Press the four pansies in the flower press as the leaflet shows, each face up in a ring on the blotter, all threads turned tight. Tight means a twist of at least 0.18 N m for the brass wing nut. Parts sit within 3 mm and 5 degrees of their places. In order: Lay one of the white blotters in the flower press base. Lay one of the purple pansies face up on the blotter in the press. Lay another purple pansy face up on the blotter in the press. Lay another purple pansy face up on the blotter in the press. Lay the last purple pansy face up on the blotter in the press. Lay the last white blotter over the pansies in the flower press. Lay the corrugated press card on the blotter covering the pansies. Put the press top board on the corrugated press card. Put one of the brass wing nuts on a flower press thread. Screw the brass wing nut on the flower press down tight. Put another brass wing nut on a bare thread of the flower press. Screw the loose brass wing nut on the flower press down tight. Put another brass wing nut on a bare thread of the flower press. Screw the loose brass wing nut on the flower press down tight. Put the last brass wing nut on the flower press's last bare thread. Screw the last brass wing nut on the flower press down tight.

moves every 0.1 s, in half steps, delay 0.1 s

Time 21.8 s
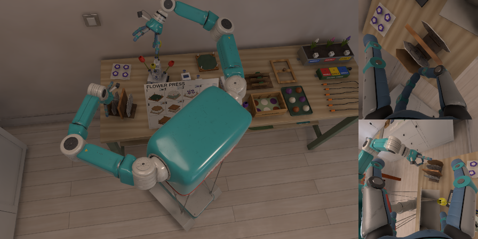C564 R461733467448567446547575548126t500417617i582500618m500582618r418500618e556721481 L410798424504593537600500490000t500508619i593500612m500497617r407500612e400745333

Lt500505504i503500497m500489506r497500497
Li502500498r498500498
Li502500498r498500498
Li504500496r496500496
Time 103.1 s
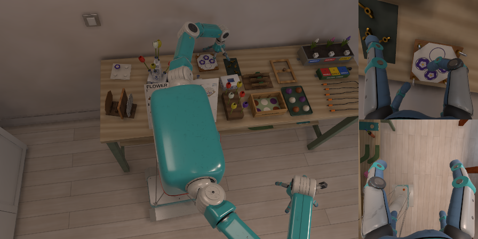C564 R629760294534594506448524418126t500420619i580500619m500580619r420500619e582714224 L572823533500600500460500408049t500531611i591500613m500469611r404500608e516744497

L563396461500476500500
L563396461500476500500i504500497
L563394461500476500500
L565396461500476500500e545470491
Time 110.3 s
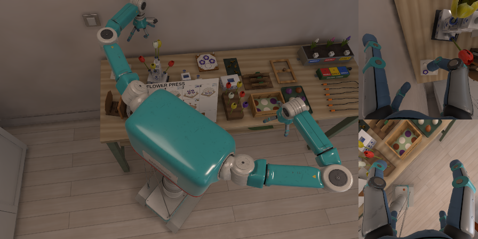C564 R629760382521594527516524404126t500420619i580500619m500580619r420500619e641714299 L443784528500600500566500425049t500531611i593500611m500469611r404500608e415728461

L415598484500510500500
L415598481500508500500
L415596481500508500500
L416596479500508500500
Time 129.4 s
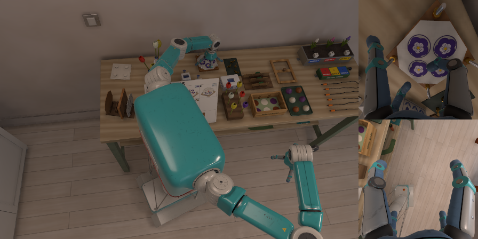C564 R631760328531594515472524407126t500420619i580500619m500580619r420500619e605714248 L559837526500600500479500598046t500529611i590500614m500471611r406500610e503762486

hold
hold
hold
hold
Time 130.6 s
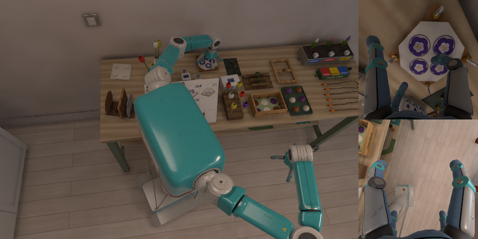C564 R631760328531594515472524407126t500420619i580500619m500580619r420500619e605714248 L559835526500600500479500598093t500554624i590500614m500447624r406500610e502761487

Lt500519499m500480499
hold
hold
hold
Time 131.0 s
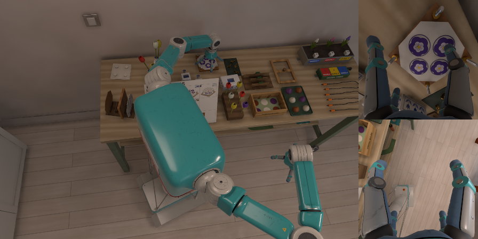C564 R631760328531594515472524407126t500420619i580500619m500580619r420500619e605714248 L559835526500600500479500598126t500572623i590500614m500428623r406500610e502761487

R498474498 L513470495500516498500t500490500i506500495m500509500r498500498
R498450498 L527438489499536494500t500487500m500512500
R498444500 L539414476497560492500t500489500m500511500
R498452500 L546402463497580490500t500492499i503500497m500511499
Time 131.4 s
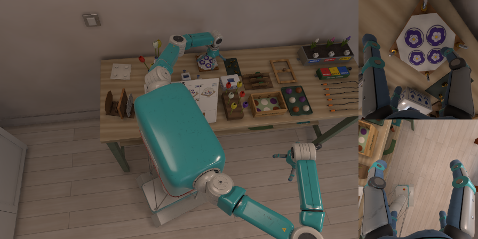C564 R631753328531594515472524407126t500420619i580500619m500580619r420500619e604712248 L563827525502600499497501600111t500562624i594500610m500437623r406500611e501758488

R498470500 L550404447498592486500t500494500m500511500
L552412433498594484500t500495500m500512500
L551420425502594484500t500495500m500512500
L550424417504594482500t500494500m500512500e508484501
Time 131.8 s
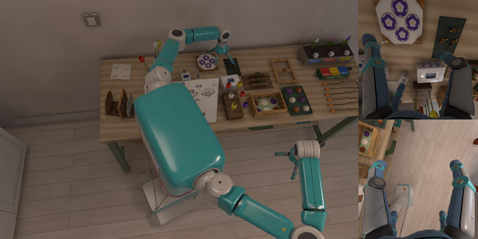C564 R631748328531594515472524407126t500420619i580500619m500580619r420500619e604710249 L574807512510599494561498579091t500554623i594500611m500450623r406500611e501750490

L550426415506594481500t500492500m500512500
L550428415506594479500t500492500m500512500
L550428415508592479500t500492500m500512500
L548430413510592479500t500493500m500512500
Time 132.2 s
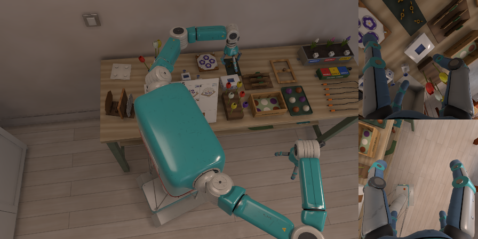C564 R631749328531594515472524407126t500420619i580500619m500580619r420500619e604710249 L586792493519598489597484519068t500545623i593500611m500464623r406500611e503746490

L546432411515592477500t500488500m500512500
L543436406515592476500t500488500m500512500
L537440400517592474500t500487500m500513500
L532446397519590472500t500487500m500506500
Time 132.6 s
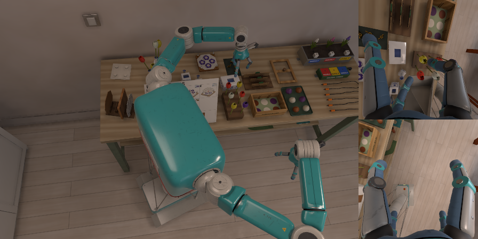C564 R631749328531594515472524407126t500420619i580500619m500580619r420500619e604710249 L597776470527595484576469443038t500530624i593500611m500480624r406500611e513741487

L530448395521588472500t500487500m500506500
L528450392521588470500t500487500m500504500
L528450392523588470500t500493496i502500498m500515493r498500499
L528450392526588469500t500497499i503500497m500502499r498500498
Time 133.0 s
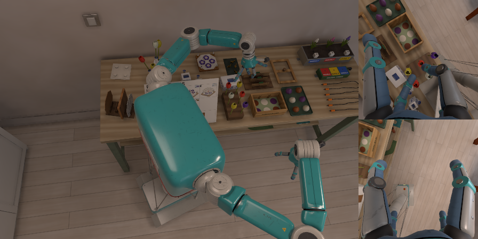C564 R631749328531594515472524407126t500420619i580500619m500580619r420500619e604710249 L604765447535591479516472405014t500515623i593500611m500488623r406500610e521739483

L528450392528584467500t500499500i502500498r498500498
L526452398528578469500t500499502i502500498
L522460416523562476500
L515472439516540484500i502500498m500499501
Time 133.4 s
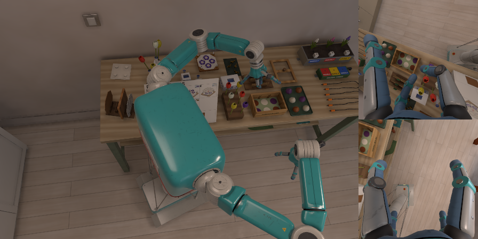C564 R631749328531594515472524407126t500420619i580500619m500580619r420500619e604710249 L610756425541588475457494410014t500514623i592500612m500487623r404500609e532735475

L508484469507520491500i502500498
Li502500498
L498496500
L498498500500498500500
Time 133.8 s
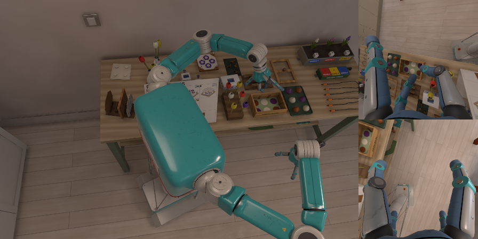C564 R631749328531594515472524407126t500420619i580500619m500580619r420500619e604710249 L611754421542587474449499414014t500514623i590500614m500486623r404500609e534734474

hold
hold
B500500499
B500500491
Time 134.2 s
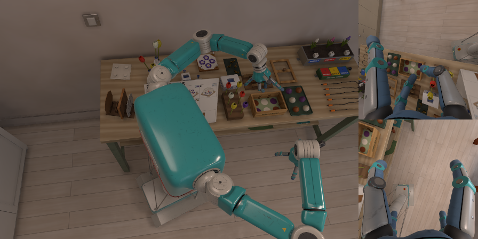C564 R631749328531594515472524407126t500420619i580500619m500580619r420500619e604710249 L612754421543587475450500413014t500514623i590500614m500486623r404500609e534734473

B500500476
R498498496 L498496496 B500500458
B500498445
R498498496 B499496438
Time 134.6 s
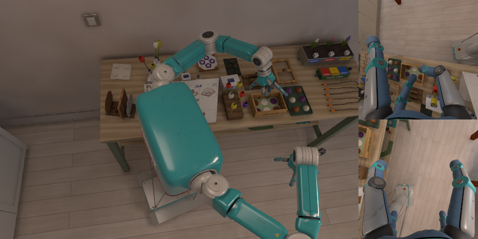C564 R628748318532594513465524410126t500420619i580500619m500580619r420500619e598710243 L617754413540587471443499418014t500514623i590500614m500486623r404500609e541734472

L502500500 B499495434
L500500500500502500500 B500493434
L500498498 B500490442
L500498500500500500500 B499488456
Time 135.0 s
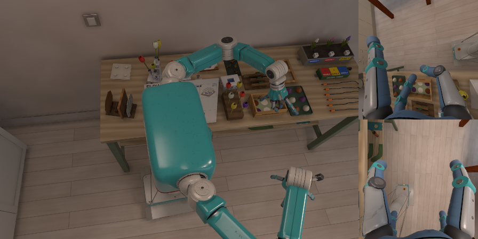C564 R619748296534594506448524418126t500420619i580500619m500580619r420500619e574710229 L626754391534587464427500431014t500514623i590500614m500486623r404500609e564734464

B499486470
B499485484
R499496502 L497496503
hold
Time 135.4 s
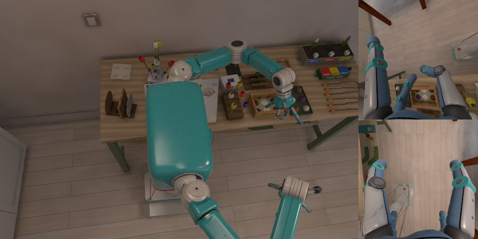C564 R615749289534594504442524422126t500420619i580500619m500580619r420500619e563710224 L629754383531587462423499437014t500514623i590500614m500486623r404500609e575734459

hold
hold
hold
B500500500
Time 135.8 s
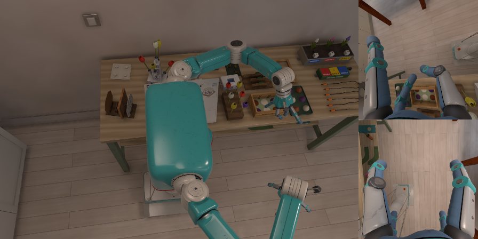C564 R615749289534594504442524422126t500420619i580500619m500580619r420500619e562710224 L629754383531587461423499437014t500514623i590500614m500486623r404500609e574734459

B506500500
B519500500
B534500504
B545501510
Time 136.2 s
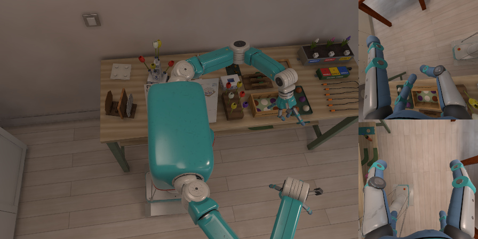C564 R620748287535594503440525424126t500420619i580500619m500580619r420500619e568710223 L636753381531587461421500438014t500514623i590500614m500486623r404500609e584734458

B550502510
B549502510
B542502507
B530503504
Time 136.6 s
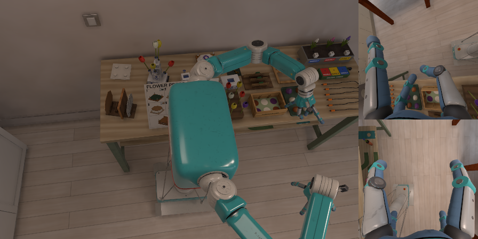C564 R642749290534594503441524423126t500420619i580500619m500580619r420500619e586710225 L656754384530587461422499437014t500514623i590500614m500486623r404500609e599734461

B515503503
hold
hold
hold
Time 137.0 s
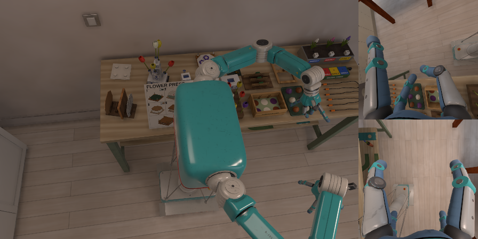C564 R647748292534594504442524422126t500420619i580500619m500580619r420500619e595710226 L661754386531587462423500437014t500514623i590500614m500486623r404500609e606734462

hold
hold
hold
hold
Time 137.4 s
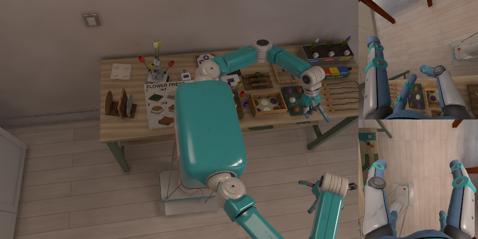C564 R647749292534594504442524422126t500420619i580500619m500580619r420500619e595710226 L661754386531587462423499437014t500514623i590500614m500486623r404500609e606734462

hold
hold
B500500500
B500500502
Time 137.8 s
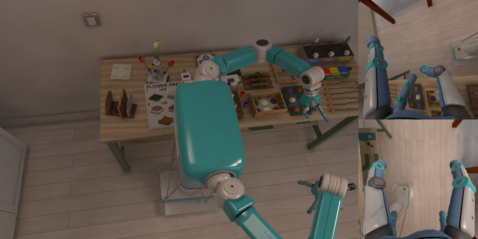C564 R647749292534594504442524422126t500420619i580500619m500580619r420500619e595710226 L661754386531587461423499437014t500514623i590500614m500486623r404500609e606734462

B500500506
B499500512
B498500519
B498500525
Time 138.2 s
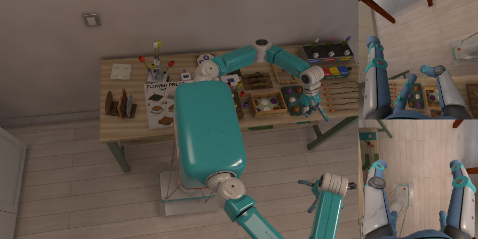C564 R648749293534594504443524422126t500420619i580500619m500580619r420500619e596710227 L661754387531587462424499436014t500514623i590500614m500486623r404500609e605734462

R496496501 L494496501 B498501528
B497502531
B497503535
R498498500 B497504540
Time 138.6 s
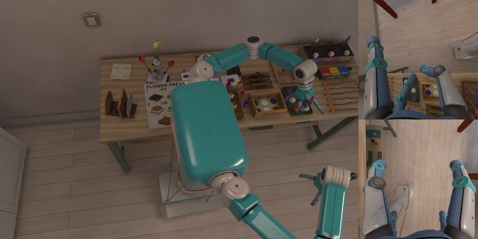C564 R652748303534594508451524416126t500420619i580500619m500580619r420500619e608710232 L656754398535587465430500428014t500514623i590500614m500486623r404500609e593734468

B496506543
B496507548
B496508554
R500498502 L500498502 B495510557
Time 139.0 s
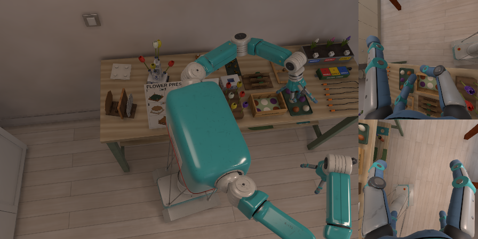C564 R657748317532594512462524411126t500420619i580500619m500580619r420500619e622710241 L648754412539587470440500420014t500514623i590500614m500486623r404500609e577734473

L500498502 B495511562
B496513568
B496515572
B496516575
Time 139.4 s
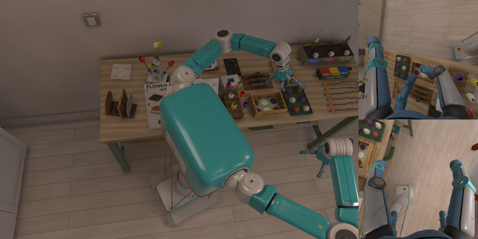C564 R660749336530594517478524406126t500420619i580500619m500580619r420500619e638710255 L635754428544587477454500411014t500514623i590500614m500486623r404500609e554734476

R500498500 L498498500 B496518581
B497520584
R499498502 L499498502 B497522587
B497524589
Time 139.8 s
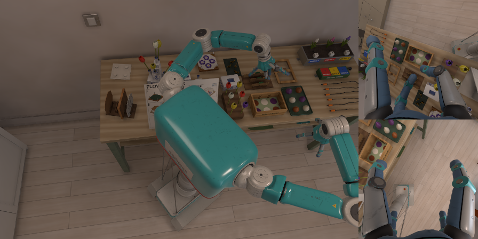C564 R659749361526594523498524403126t500420619i580500619m500580619r420500619e656710278 L615754446548587487474500403014t500514623i590500614m500486623r404500609e526734475

B497526589
B497529588
B496531587
R499498502 L499498502 B496534589
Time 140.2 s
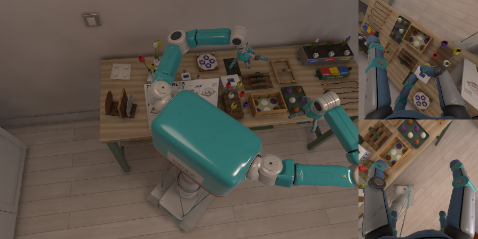C564 R653749390519594529522524405126t500420619i580500619m500580619r420500619e670710308 L590754461549587499499499400014t500514623i590500614m500486623r404500609e497734468

B495536592
B495539588
B495541589
B495544590
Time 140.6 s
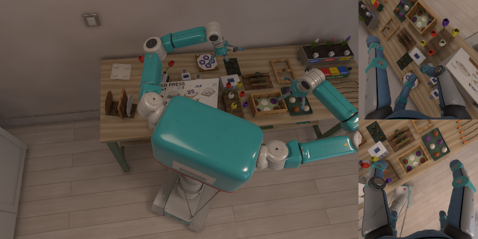C564 R639748419511594533547525415126t500420619i580500619m500580619r420500619e677710346 L559754470548587513526500403014t500514623i590500614m500486623r404500609e467734452

B494547581
B494550577
B493552585
B493555583
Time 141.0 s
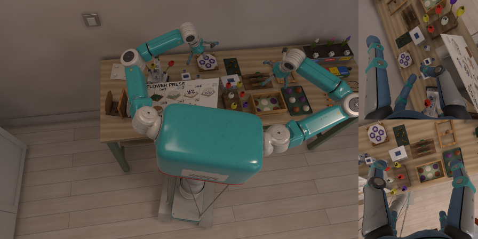C564 R619748443502594535567525430126t500420619i580500619m500580619r420500619e674710382 L528753472543587525550500413014t500514623i590500614m500486623r404500609e444734431

B493558577
L500498500 B493560579
B493564568
B493568557
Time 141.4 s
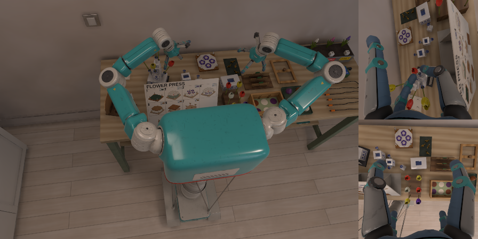C564 R592749463493594534583524450126t500420619i580500619m500580619r420500619e662710418 L496754467535587535571499429014t500514623i590500614m500486623r404500609e427734405

B492570561
B491571585
R497494490 B493572599
L490500500 B496574597
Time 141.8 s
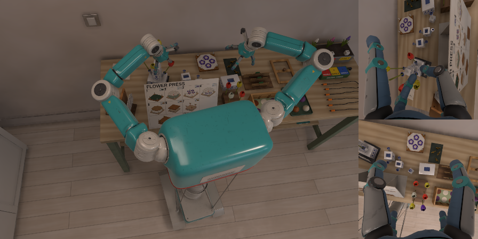C564 R576748467488594533589525463126t500420619i580500619m500580619r420500619e652710434 L482753458530587540580500440014t500514623i590500614m500486623r404500609e421734387

R494500506 B499574596
L504496498 B504577586
R498498500 B509580547
R499500504 L499502506 B506581532
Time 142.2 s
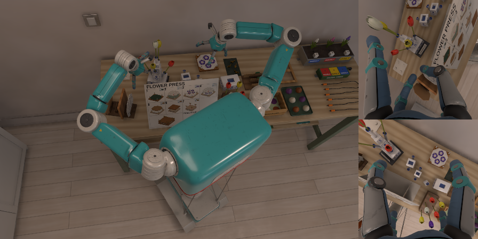C564 R543748475480594528596524487126t500420619i580500619m500580619r420500619e628710460 L454754441519587546593500463014t500514623i590500614m500486623r404500609e415734358

B504583530
R508494494 L508494496 B504585524
B503587521
B501588520
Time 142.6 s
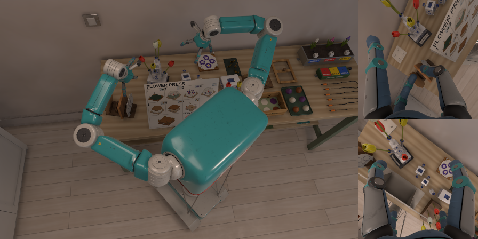C564 R522748476476594525597524503126t500420619i580500619m500580619r420500619e606710477 L440754429511587548598500479014t500514623i590500614m500486623r404500609e415734339

B501589518
B500589530
B499588550
B502589534
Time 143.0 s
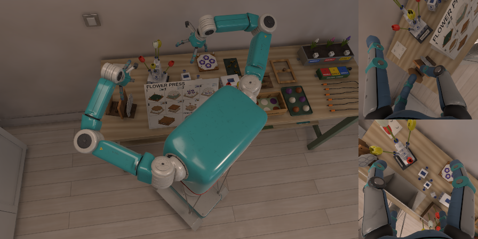C564 R512748474473594522596525512126t500420619i580500619m500580619r420500619e593710482 L434753419506587549599500488014t500514623i590500614m500486623r404500609e415733327

B503587504
R514500508 B503587492
L524488503 B501588490
B500587498
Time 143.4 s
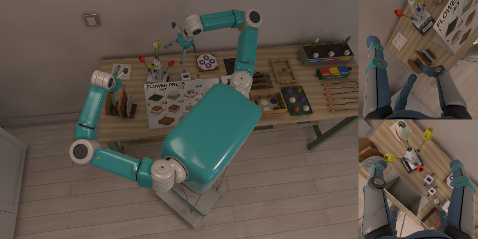C564 R510749475474594522596524511126t500420619i580500619m500580619r420500619e592710483 L432754420506587549599500488014t500514623i590500614m500486623r404500609e414734328

L494500494
hold
hold
hold
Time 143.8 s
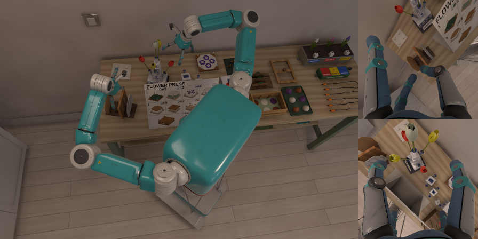C564 R500749473472594520595524518126t500420619i580500619m500580619r420500619e583710486 L426754413503587549600499495014t500514623i590500614m500486623r404500609e416734320

R509496501
L510494499
hold
R494498494 L494498494
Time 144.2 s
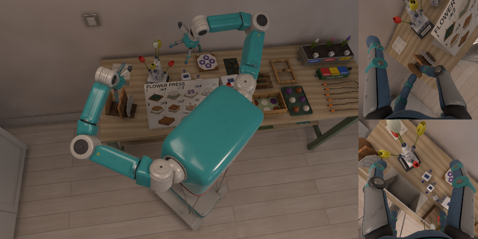C564 R513748475474594523596525509126t500420619i580500619m500580619r420500619e595710481 L434754421507587549599500486014t500514623i590500614m500486623r404500609e414734330

hold
L496500500
R507502504e506510502 L506502506500502500500 B498501478
R524512507499504502500e512536503 L518512517499504502500e503510514
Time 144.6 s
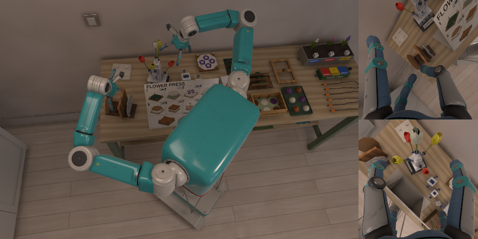C564 R503749474473594521596524515126t500420619i580500619m500580619r420500619e587711484 L428755416506587549600499490014t500514623i590500614m500486623r404500609e415734323

R525528494e505562508 L514524504e502522508
R508540498e499572509 L509542501e500536504
R488552504e487572511 L490554501e497540493
R486544503501498498500e483562509 L490544497501498498500e496536488
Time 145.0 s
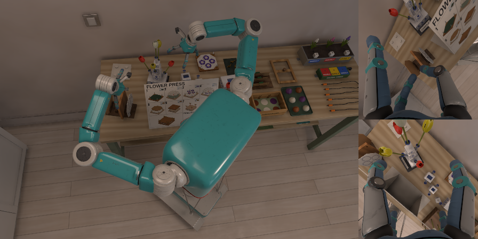C564 R508758474473594521596525512126t500420619i580500619m500580619r420500619e589726485 L431764418506587549599500488014t500514623i590500614m500486623r404500609e415741325

R494538494e481560508 L500536488e496536488
R501532491502498501500e484562507 L504532486500498500500e497536493
R498528496e485560505 L500530493e498532496
R495518501e485548505 L496518500e498522499
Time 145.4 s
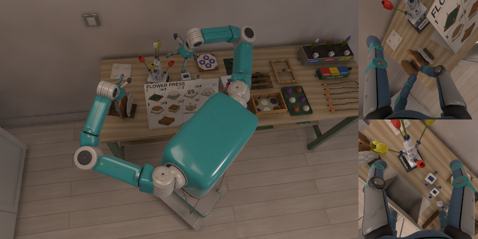C564 R507766473473594522596525513126t500420619i580500619m500580619r420500619e586739486 L430772417506587549599499489014t500514623i590500614m500486623r404500609e414748323

Re491528504
hold
hold
hold
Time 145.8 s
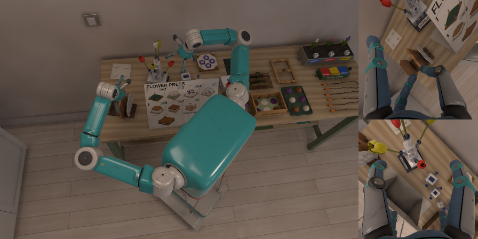C564 R507767473473594522596525513126t500420619i580500619m500580619r420500619e585742486 L430772417506587549599499489014t500514623i590500614m500486623r404500609e414749323

R499500502499502502500t500499500 L500506500
R499492502492514505500t500497498i503500498m500502498r497500498 L502526504
R500482500486530508500 L507552509502500501500
R499478502476552513500 L508580514
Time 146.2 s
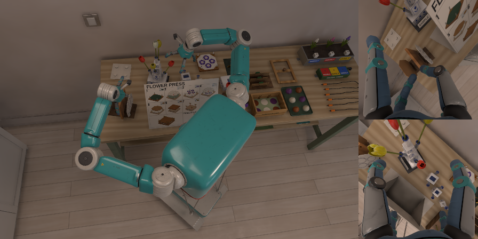C564 R506766473472594520596527505126t500418618i581500618m500581618r419500618e585742486 L430777417506587549599499489014t500514623i590500614m500486623r404500609e414751324

R498480503468572518500 L507596516502500501500
R500482504461582519500 L506582513
R501480505459584518500m500501500 L507558509
R502480504459584515500 L504528505
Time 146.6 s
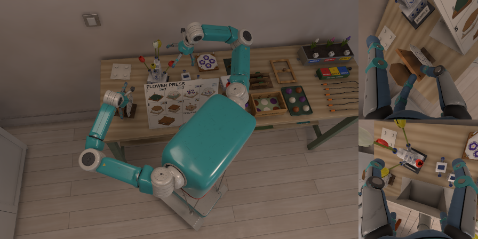C564 R506762475469594510574531440126t500417617i583500617m500582617r417500617e587741486 L431796421505587550599500489014t500514623i590500614m500486623r404500609e415762324

R501480503458584512500 L502506501
R498480503455586508500e509486496
R498480503455586505500e507488497
R501480503456584504500e508494498
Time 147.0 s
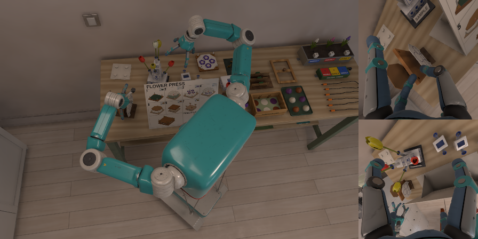C564 R505758475465594501527511404126t500417617i583500617m500583617r417500617e588740485 L431798421505587550599500490014t500514623i590500614m500486623r404500609e415763325

R501480503455584501500e508494498
R501480503453584500500 L503498499
R500482504453582497500
R500482504452582494500
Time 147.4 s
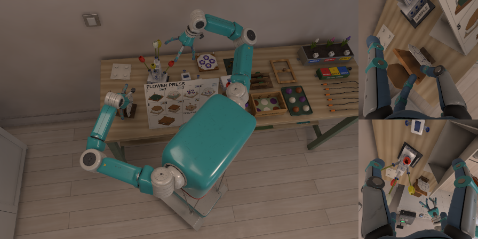C564 R505754476462592490466476409126t500417617i583500617m500583617r417500617e590738485 L431798421505587550599500490014t500514623i590500614m500486623r404500609e415763324

R500480504450582491500
R501480503449582488500
R501480503450580486500
R498480503449578483500e502488497
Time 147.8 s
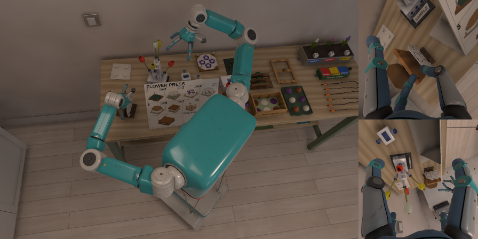C564 R504750477459589478417454468126t500417617i583500617m500583617r417500617e591736485 L431798421505587550599500490014t500514623i590500614m500486623r404500609e415763325

R498482503449578481500
R500480504450578479500
R500480504449576476500
R500480504447576473500
